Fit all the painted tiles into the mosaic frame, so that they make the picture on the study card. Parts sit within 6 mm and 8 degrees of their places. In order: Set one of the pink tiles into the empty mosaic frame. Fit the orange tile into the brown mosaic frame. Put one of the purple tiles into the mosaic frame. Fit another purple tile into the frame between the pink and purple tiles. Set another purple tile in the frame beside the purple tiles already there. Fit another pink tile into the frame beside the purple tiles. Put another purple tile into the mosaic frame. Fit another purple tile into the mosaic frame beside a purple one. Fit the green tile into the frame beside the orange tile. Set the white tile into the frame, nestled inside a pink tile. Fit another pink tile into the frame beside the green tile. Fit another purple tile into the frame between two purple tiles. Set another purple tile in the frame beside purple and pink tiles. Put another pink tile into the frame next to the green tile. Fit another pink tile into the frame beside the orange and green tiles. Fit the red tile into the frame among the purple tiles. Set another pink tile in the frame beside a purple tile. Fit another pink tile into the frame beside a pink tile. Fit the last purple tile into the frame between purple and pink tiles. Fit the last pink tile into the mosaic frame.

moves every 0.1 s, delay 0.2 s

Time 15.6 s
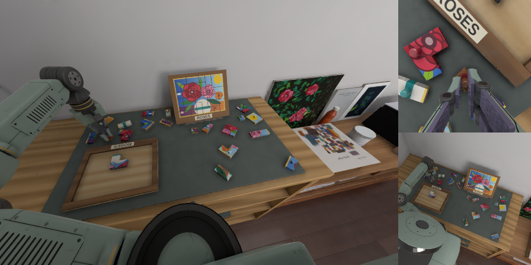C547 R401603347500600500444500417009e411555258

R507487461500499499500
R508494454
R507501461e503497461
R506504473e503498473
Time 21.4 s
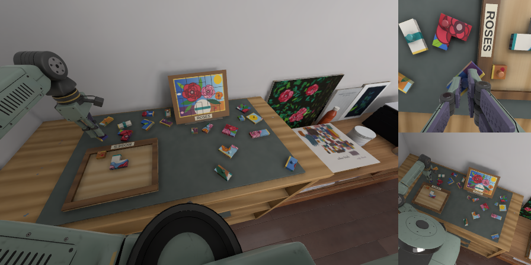C547 R403594340500600500539500408009e414545250

R527499490500464500500e501498490
R527500490500463499500e500501491
R527500491500464499500e500501493
R528501490500464499500e501498493
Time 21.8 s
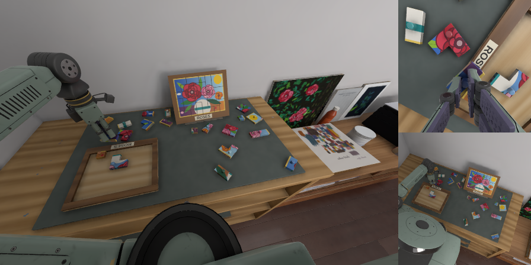C547 R415594335499600500581501441009e414543245

R527501490500464499500e500501494
R527500491500464500500e501499495
R527501491499464499500e500501496
R528501490500464499500e500501497
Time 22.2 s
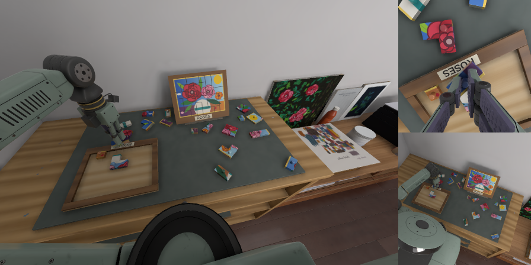C547 R427594331500600500600500492009e415543242

R527502490500464500500e499503498
R526501491500465500500e499502499
R525502492500467499500e501498499
R524502492500468499500e499503501
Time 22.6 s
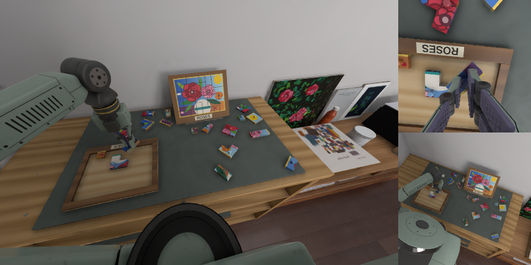C547 R439595327499600500590500543009e415544241

R521502492499471499500e500500501
R516502494500478500500e502496500
R511503496500484500500e499502501
R507506498500491499500e495511503
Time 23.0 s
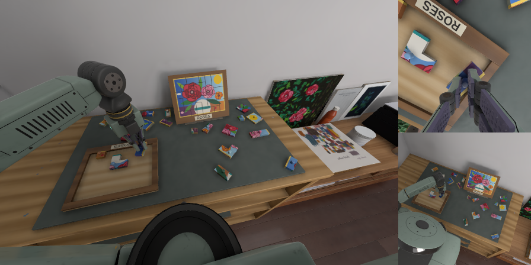C547 R449596324500600500563500578009e415543240

R502507499e495513504
R500505500e497508502
Re499503501
hold
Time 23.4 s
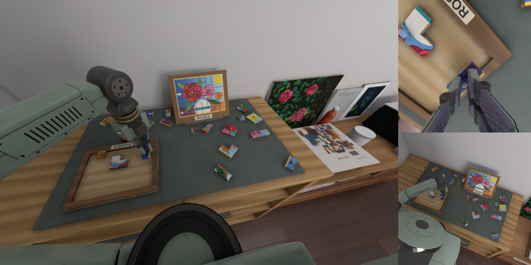C547 R451598323501600500553500585009e413547241

hold
R501506499
R501512498500501500500
R500513498
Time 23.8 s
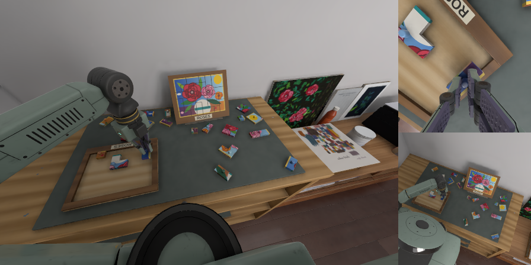C547 R451599323501600500554500584009e413547241

R500511499
R500509500
R500506501500500500510
R500502500500500500509
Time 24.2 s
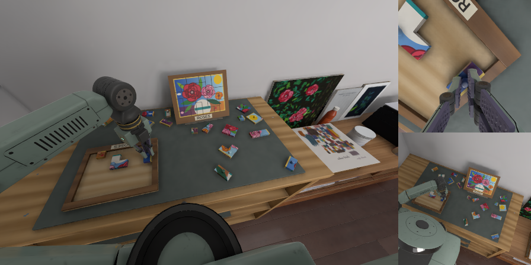C547 R451604322501600500554500584009e412550241

R500501500
hold
R500500500
hold
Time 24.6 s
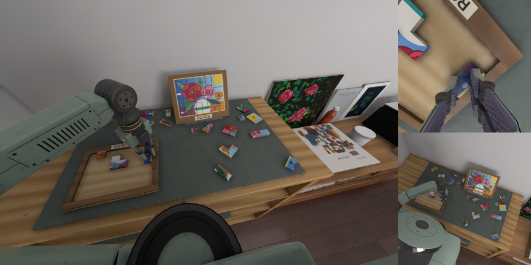C547 R451605322501600500554500584018e412550241

hold
R500488500
R502478501500500500510
R511478506
R524484513
R540490523e506485542
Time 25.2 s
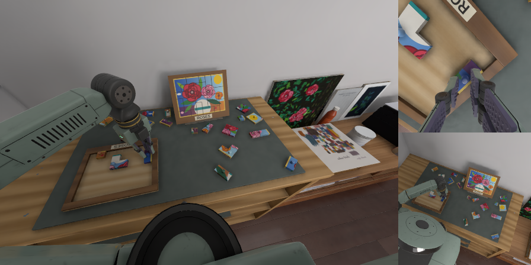C547 R452599323501600500554500584021e413546243

R553494531e506497562
R558497533e511499568
R560498534e517501571
R559497533e522503569
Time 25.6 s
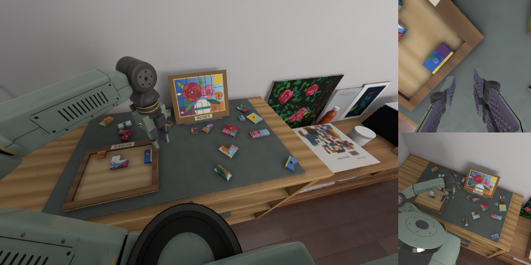C547 R471595334500600500554500584028e417542267

R558498533e529499563
R559499534501501500500e535499560
R559498535e539507560
R559499536e544507556
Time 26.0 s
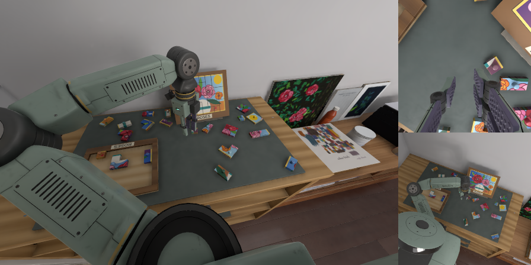C547 R496594348500600499554501584028e429542295

R557500536e548501547
R558500538
R556501540
R553503542501501499500
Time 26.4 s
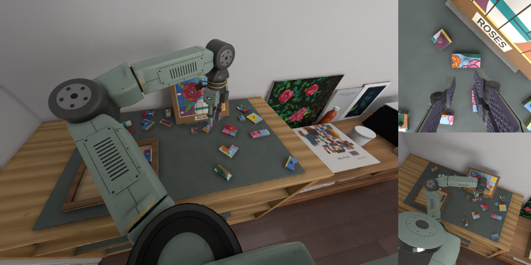C547 R522593364499600499555501583028e451543317

R552504544
R548506545
R542507544
R537509543
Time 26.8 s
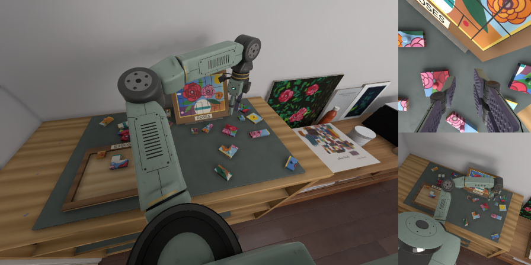C547 R545595381500600499556501583028e476546330

R531510539
R520508530
R511505520
R503502511
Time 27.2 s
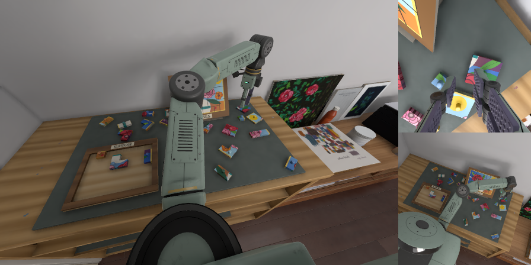C547 R561598398500600499556501583028e500551335

hold
hold
hold
R500507501
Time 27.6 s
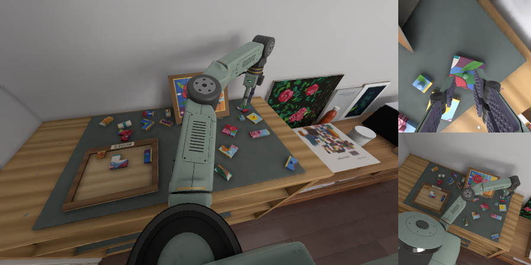C547 R563599402500600500556500583028e504552335

R501514501
R500517501
R499514500500500500472
R499509500
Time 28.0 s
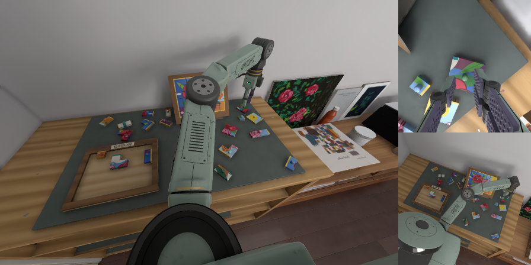C547 R563603402500600500556500583028e503554336

R500505500
hold
hold
R500500500
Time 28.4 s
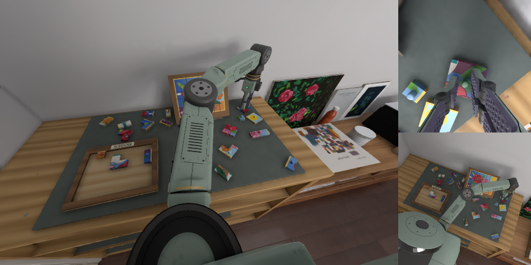C547 R563606402500600500556500583012e502555336

hold
hold
hold
R500489500
R499477498
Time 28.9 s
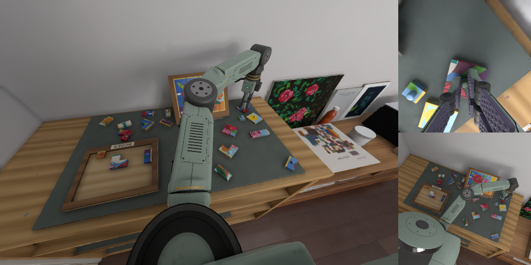C547 R563606402500600500556500583009e502555336

R495471489
R487473479
R474478467
R463485457499501500500
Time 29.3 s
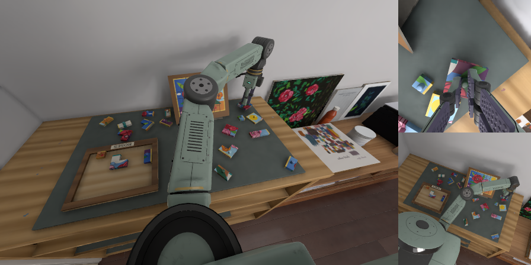C547 R561597399500600500556500583009e496549334

R454491455499503500500
R449496459498505500500
R446500462498506500500
R444502464499507500500
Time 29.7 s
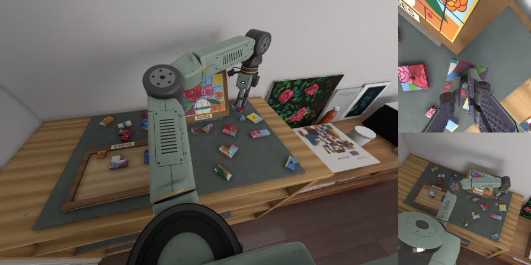C547 R545591382500600502558499581009e469543327

R442502465499507500500
R443502467498507501500
R443503468498507501500
R443503468499507500500
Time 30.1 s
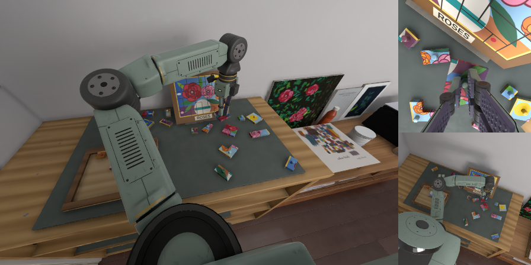C547 R521592366501600501566499575009e444542312

R443503467499507500500
R443503467499507500500
R442503467499508500500
R442502468499508500500e468518447
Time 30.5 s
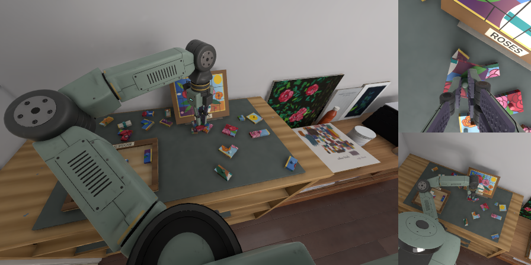C547 R496593352500600501574499568009e425546292

R443503468499507501500
R442503468499507501500e480506439
R444503469499507500500e486501438
R448503471500507500500e493497439
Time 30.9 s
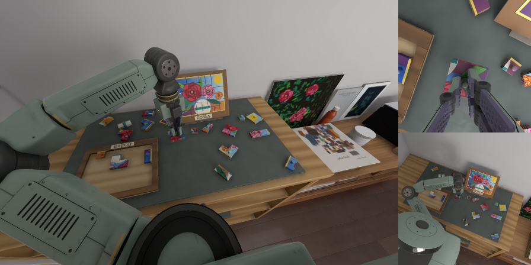C547 R472594338500600500581500559009e413552266

R451503473500506500500e497500445
R454502474499505501500e499505454
R465502480499504501500e501501464
R476504487500503500500e505492474
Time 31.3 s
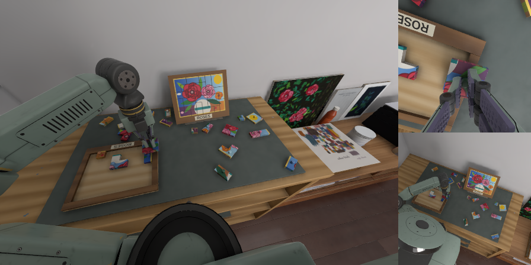C547 R449595325501600500586499551009e411553243

R487505493500502500500
R494507497
hold
R500502500
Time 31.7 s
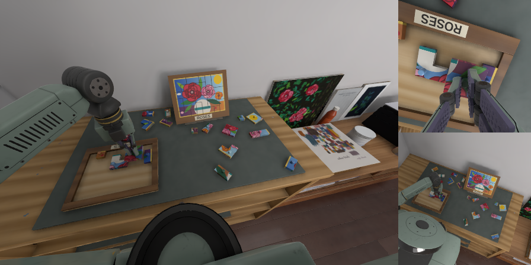C547 R440597320501600500588499548009e412552235

hold
hold
R500505501
R500510501500499500500
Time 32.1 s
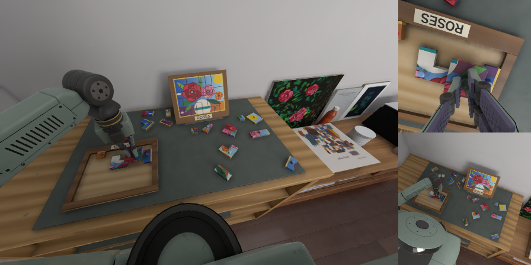C547 R440598320500600500588500548009e412552235

R501513500
R501511500
R500509500
R500506500500500500510
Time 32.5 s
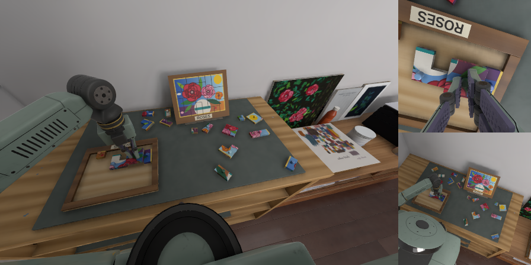C547 R440603320500600500587500549009e412554235

R500503500500500500509
hold
hold
hold
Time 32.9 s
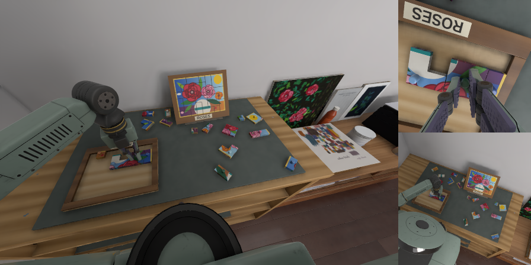C547 R440605320500600500587500549018e411555235

hold
R500488500
R500477501500500500510
R504478510
R509485522500501500500
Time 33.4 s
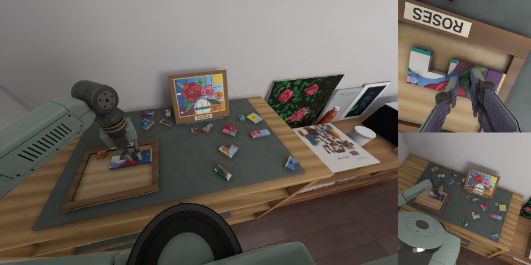C547 R440601320500600500587500549018e412552235

R514492538500502500500
R519497550500502500500
R522500556500502500500
R522503557500502501500
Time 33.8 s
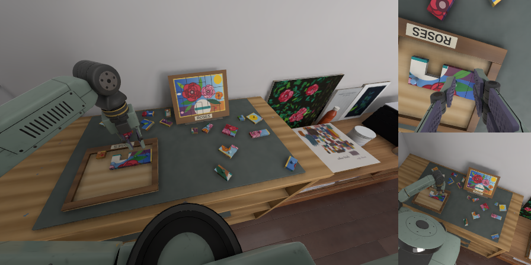C547 R445596332501600500588499547028e413548253

R521504555501502501500
R519505551501502500500
R517505547501502500500
R516506541
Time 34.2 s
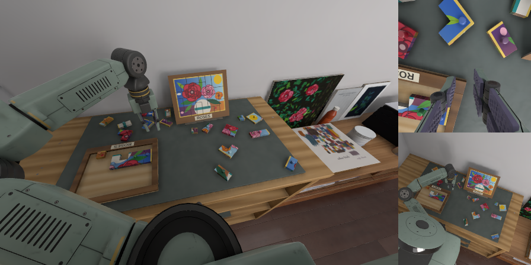C547 R454597356500600499590500544028e418546277

R511505528501501500500
R506503516
R502501507
hold
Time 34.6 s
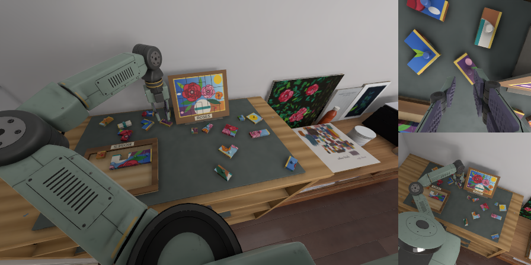C547 R460599371500600499591500542028e424547290

hold
hold
R500507500
R500514500
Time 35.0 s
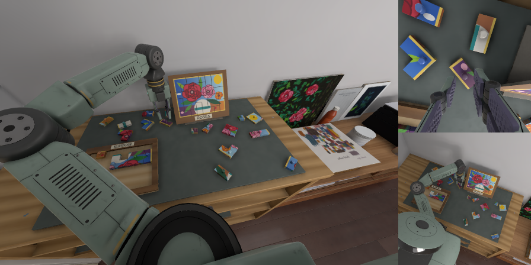C547 R460599372500600500591500543028e424547290

R500517500
R500514500500500500472
R500510500
R500505500
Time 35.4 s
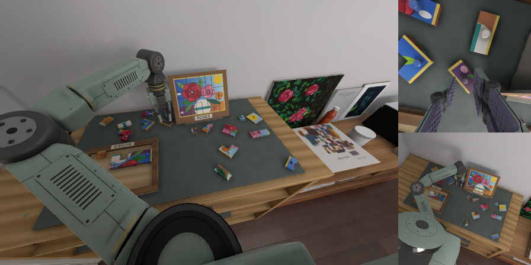C547 R460604372500600500591500542028e423550290

R500502500
hold
hold
hold
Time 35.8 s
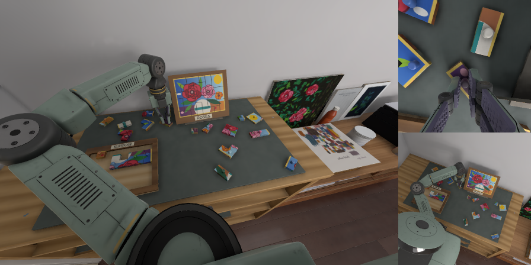C547 R460606372500600500591500542010e422551290

hold
R500488500
R500477500500501500500
R499474496500507500500
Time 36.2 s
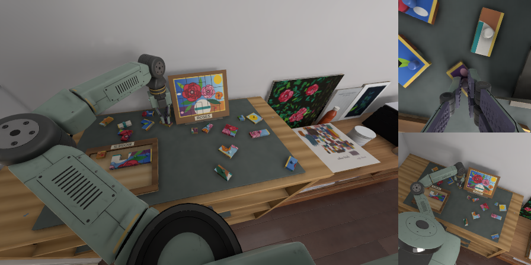C547 R460606372500600500591500543009e423550290

R497480491500515500500
R494487486500526500500
R492493482500533500500
R492497479500537500500e488512484
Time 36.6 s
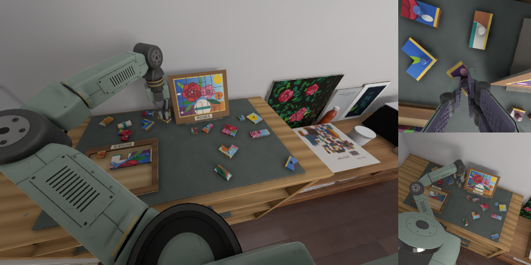C547 R459596370500600500596500527009e422547287

R491499478499538500500
R491500479499539500500
R492499479500538500500
R492499479500538500500e493497478
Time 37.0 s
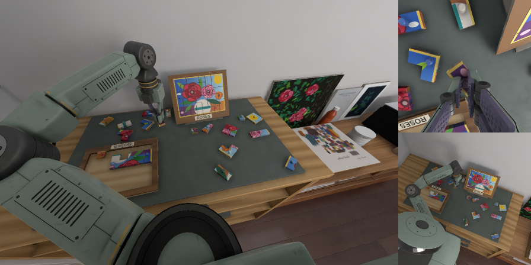C547 R456595361500600500596500473009e417552280

R492500479499538500500e495495480
R492501479499538500500e493504481
R493501480500537500500e495499478
R492501479500538500500e496497477
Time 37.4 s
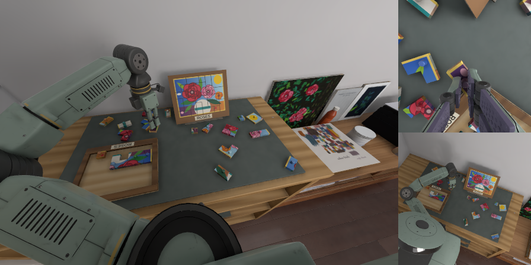C547 R452595351500600500566500425009e414553271

R492500479499538500500e496497477
R492501480499537500500e497497478
R492501481500535500500e496504480
R493501482500532500500e497502480
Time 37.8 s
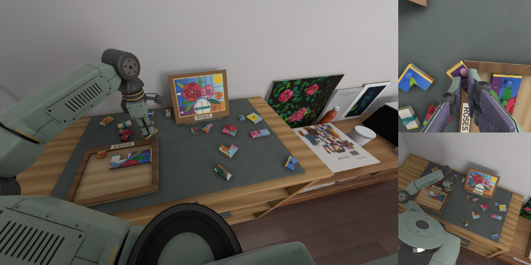C547 R449595342500600500515500401009e412552260

R494502484499529500500e500494481
R496502487499523500500
R497503491500516500500
R498506495500509500500
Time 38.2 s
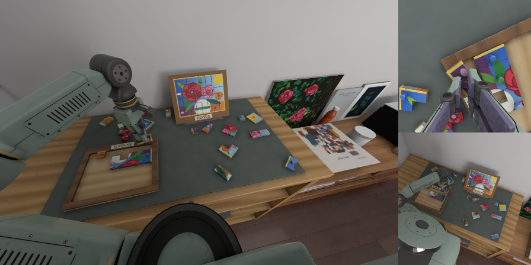C547 R446596335500600500469500405009e411552252

R499507498
R500505500
R500502500500500500500
R500500500
